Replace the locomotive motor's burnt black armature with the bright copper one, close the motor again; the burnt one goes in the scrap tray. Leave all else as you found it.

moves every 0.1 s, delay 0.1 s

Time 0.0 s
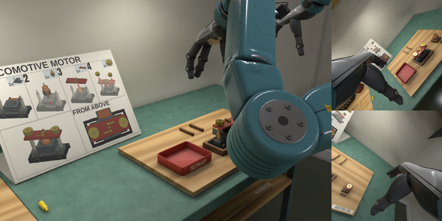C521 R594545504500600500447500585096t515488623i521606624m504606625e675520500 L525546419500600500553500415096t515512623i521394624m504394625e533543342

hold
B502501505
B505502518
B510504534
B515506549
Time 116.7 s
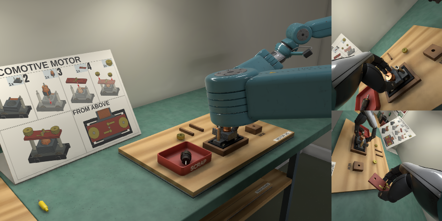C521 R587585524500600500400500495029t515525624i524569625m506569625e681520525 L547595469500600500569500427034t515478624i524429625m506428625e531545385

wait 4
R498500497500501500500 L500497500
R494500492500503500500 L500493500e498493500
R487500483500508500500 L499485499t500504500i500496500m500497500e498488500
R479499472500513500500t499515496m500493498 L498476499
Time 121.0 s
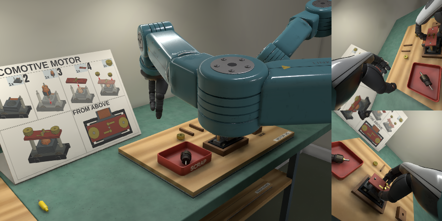C521 R547592469499600500431500572029t515525624i524569625m507569625e615521499 L495574445500600500514500401041t515482624i524425625m507425625e523534355

hold
Rt501507499i500496499m500496499
Rt501500500i500499500m500499500
Rt500499500i500501500m500501500
Rt500499500i500502500m500502500
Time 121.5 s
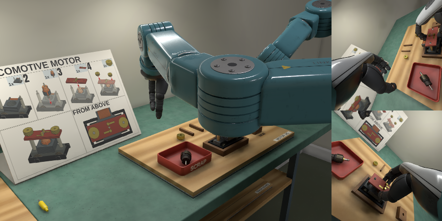C521 R547592469499600500431499572031t515524624i524570626m507570625e615521499 L495574445500600500514500401041t515482624i524425625m507425625e523534355

Rt500499500i500503500m500503500
Rt500498500i500503500m500503500
Rt500494500i500505500m500505500
hold
hold
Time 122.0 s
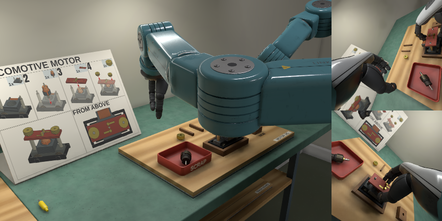C521 R547592469500600500431500572038t515521624i524574626m507574626e615521499 L495574445500600500514500401041t515482624i524425625m507425625e523534355

hold
hold
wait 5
R500498500 L502501503500498500500
R500495500 L504503508500495500500
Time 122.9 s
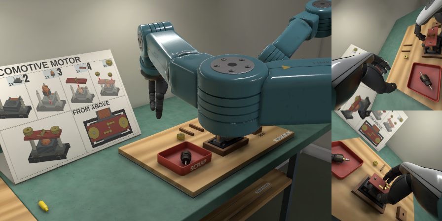C521 R547592469500600500431500572044t515517624i524576626m507577626e615521499 L496574445500600500516500401041t515482624i524425625m507425625e523534355

R501488501t500501500i500499500m500498500 L509507517500489500500
R503480503 L514510528500482500500
R510477508e511484509 L519513536500477500500
R520479516e520482516 L522514541500474501500e504499537
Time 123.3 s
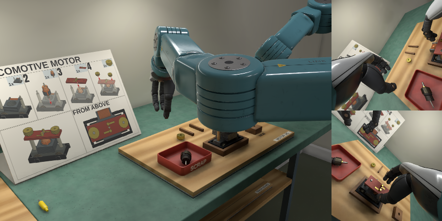C521 R549585471499600500431499572042t515518624i524576626m507575625e618516501 L501578456500600500539500408041t515482624i524425625m507425625e523535363

R528484525500500499500e529485523 L521517541500475501500
R535488530e536491527 L519519539500478500500
R538492532e543493529 L516526534500484500500
R539493533e546493526 L512531529501491500500
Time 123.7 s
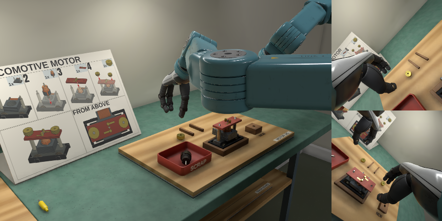C521 R563579483500600500431500572042t515518624i524576626m507575625e633512513 L509587473500600499566499425041t515482624i524425625m507425625e528537381

R539492534e549496523 L508529521501496501500
R539493533e551499520 L505525512
R538493532e551498515 L501517506500499500500
R536494530 L500511502
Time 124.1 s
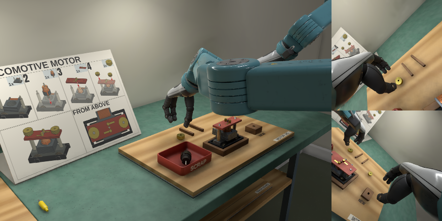C521 R580576497500600500431500572042t515518624i524576626m507575625e655510521 L511598479500600500569500427041t515482624i524425625m507425625e532542389

R529494525 L500505500
R521496518
R512498510500501499500
hold
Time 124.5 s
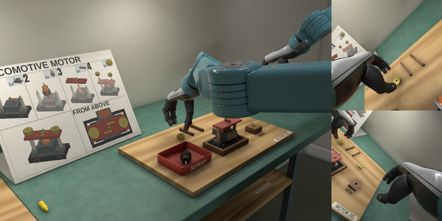C521 R589574505500600500431500572042t515518624i524576626m507575625e668512524 L512599479500600500569500427041t515482624i524425625m507425625e532542389

hold
R499500500500500500500
hold
R500500500
hold
L501502500t500498500i499501500m500501500
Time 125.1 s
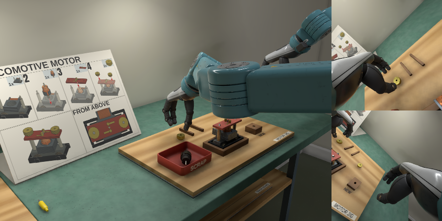C521 R589574506500600500431500573042t515518624i524576626m507575625e669512524 L511599479500600500569500427041t515482624i524425625m507425625e532542389

L502504499t501492499i499504499m500504499
L503508499t500498500i500501500m500501500
L504512498t500492499i500504500m500504499
L504514499t499502501i500501501m500500501
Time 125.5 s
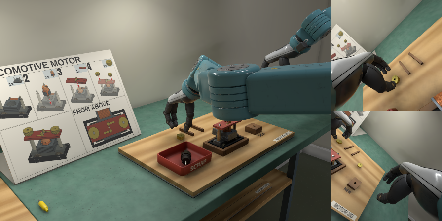C521 R589574506500600500431500573042t515518624i524576626m507575625e669512524 L512601479500600500569500427035t516477624i524427625m507427625e532543388

L502513499t500496500i500502500m500503500
L501511500t500504501i500499500m500499501
L500507500m500499500
L500505500t500496500i500505500m500505500
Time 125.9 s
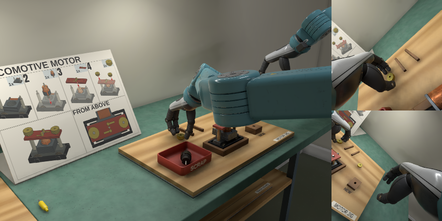C521 R589574506500600500431500573042t515518624i524576626m507575625e669512524 L513607479500600500569500427033t515477624i524428625m507429625e533546388

L499503500i500507500
L499502501i500505500m500505500
Lt500496500i500505500m500505500
L501500500t500496500i500504500
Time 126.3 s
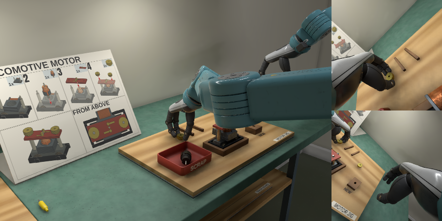C521 R589574506500600500431500573042t515518624i524576626m507575625e669512524 L513608479500600500569500427022t515472624i524435625m506435625e533547389

Lt500499500i500501500m500501500
Lt501492498i499503499m500503498
Lt501485495i499507498m499507497
Lt501482494i499509497m499508496
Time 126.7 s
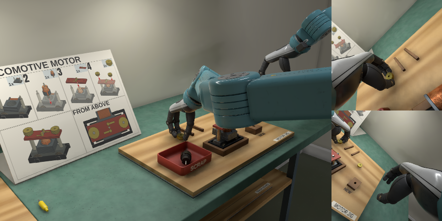C521 R589574506500600500431500573042t515518624i524576626m507575625e669512524 L513608479500600500569500427018t516469624i524436625m506436625e533547389

hold
Lt501483495i498510497m500510497
L500497500
L500493500
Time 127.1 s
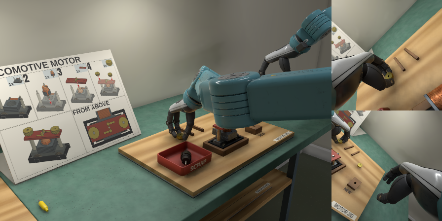C521 R589574506500600500431500573042t515518624i524576626m507575625e669512524 L513607479500600500569500427016t515469624i524437625m506437625e533547389

L500484500500497500500
L502473498500492500500
L506464497500483500500
L510459494500471500500e502478512
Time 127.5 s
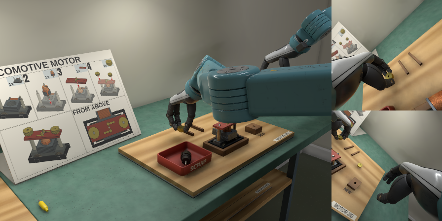C521 R589574506500600500431500573042t515518624i524576626m507575625e669512524 L514597478500600500578500437016t515469624i523437625m506437625e532543389

L516461491500462500500e507478520
L522469486499456500500e513485525
L528480483499453500500e518494528
L533489480499451500500e520492529
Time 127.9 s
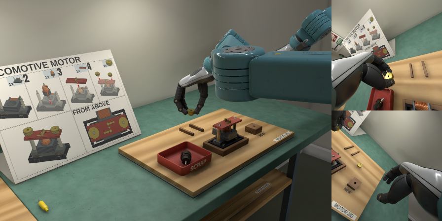C521 R589574506500600500431500573042t515518624i524576626m507575625e669512524 L523583473500600501600500494016t515469624i523437625m506437625e536536398

L535494479499451500500e521485529
L533496479499453500500e520476525
L527499482499461500500e517475520
L519503487499473500500e512484513
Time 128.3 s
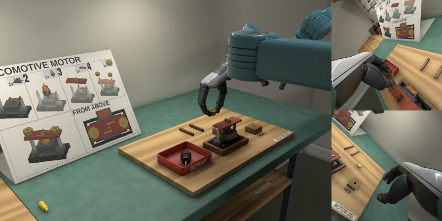C521 R589574506500600500431500573042t515518624i524576626m507575625e669512524 L537582464500600501582500557016t515469624i523437625m506437625e544528408

L511506493499485500500e507494507
L504506498499494499500
L501505499
hold
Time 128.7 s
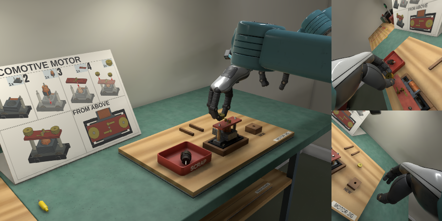C521 R589574506500600500431500573042t515518624i524576626m507575625e669512524 L540584462500600500574500568016t515469624i523437625m506437625e546527410

hold
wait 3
L500502501
L500504502
L500507502
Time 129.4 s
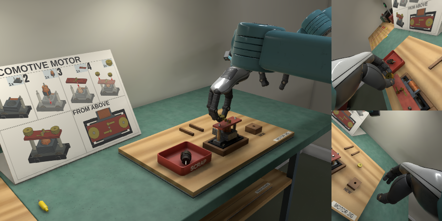C521 R589574506500600500431500573042t515518624i524576626m507575625e669512524 L540585463500600500574500568016t515469624i523437625m506437625e546528410

L500508501
L500506500
L500504500t500482494m500509496
hold
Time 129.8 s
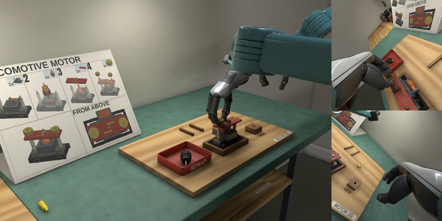C521 R589574506500600500431500573042t515518624i524576626m507575625e669512524 L540588463500600500574500568016t515469624i523437625m506437625e546529410

L500501501
hold
hold
L501501500500512500500
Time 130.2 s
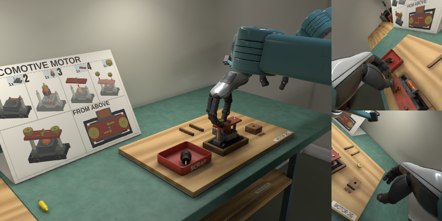C521 R589574506500600500431500573042t515518624i524576626m507575625e669512524 L540588463500600500574500568016t515469624i523437625m506437625e546529410

L501500500500526500500e488482487
L500500500500540500500
L500501500500551500500e477480472
L500501500500556500500
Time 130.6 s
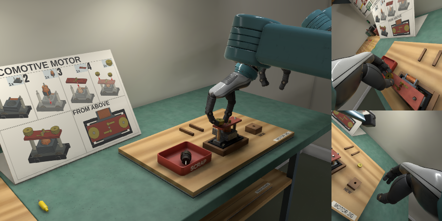C521 R589574506500600500431500573042t515518624i524576626m507575625e669512524 L540588463500600500598500518016t514469624i523438625m506437625e539522402

L500501499500557499500
L500501500500557499500
L500501500500557499500
L500501499500557499500e482500456
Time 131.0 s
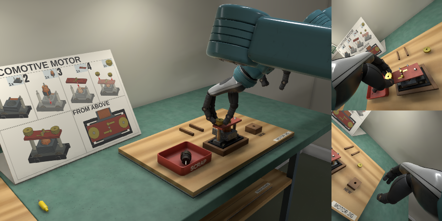C521 R589574506500600500431500573042t515518624i524576626m507575625e669512524 L540588463500600499584500446016t514469624i523438625m506437625e531519389

L499501500500556500500
L499501500501548500500e493497474
L499501500500539499500
L499501500500535499500
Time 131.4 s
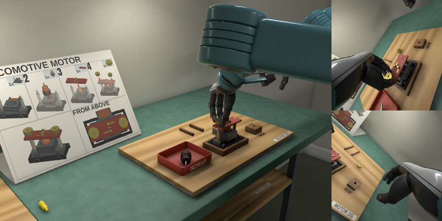C521 R589574506500600500431500573042t515518624i524576626m507575625e669512524 L540588462499600500523500403016t514469624i523438625m506437625e525518373

L499501500500534499500
L499500501500533500500
L500500501500533500500e498533502
L500501501500535500500e500546506
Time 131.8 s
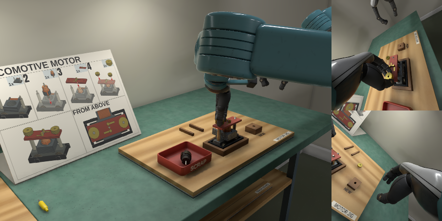C521 R589574506500600500431500573042t515518624i524576626m507575625e669512524 L540588462499600500474500404016t515469624i523438625m506437625e524521371

L499501501500542500500e506546519
L499501501499550500500
L500501500499555499500
L500501500499555499500
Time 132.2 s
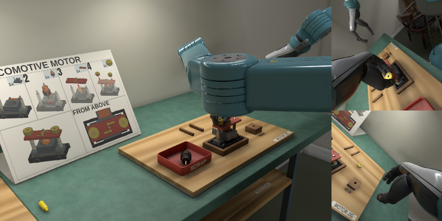C521 R589574506500600500431500573042t515518624i524576626m507575625e669512524 L539588462500600500414500449016t515469624i523438625m506437625e529538384

L501501500499546500500
L501501500499533500500t501486496i499506498m500507497e523491539
L501500501499517500500t500495499i500502499m500502499
L501499501499503501500t500501500i500499500m500499500
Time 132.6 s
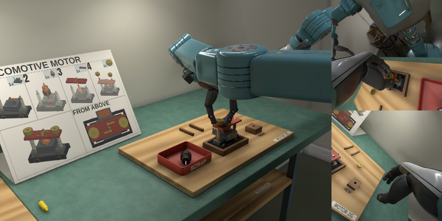C521 R589574506500600500431500573042t515518624i524576626m507575625e669512524 L539588463501600501400501496017t516470624i524437625m506437625e537536400

L501498500499489501500t499501500i500499500m500498500
L501497500499475500500t499501500i500498500m500498500
L500498500500460500500t499501500i500498500m500497500
L500499499500449500500t500505499i500495500m500494500e474497447
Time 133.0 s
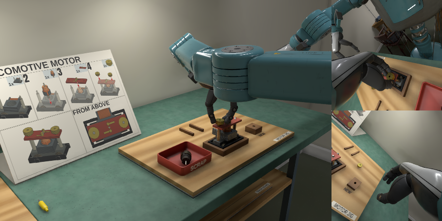C521 R589574506500600500431500573042t515518624i524576626m507575625e669512524 L539587463499600500407499462022t515473625i524435625m506435625e531537389

L500499499500447499500t500506499i500495500
L500499499501450499500t500504500i500496500e486483460
L501500500501455500500
L501500500501460500500m500499500
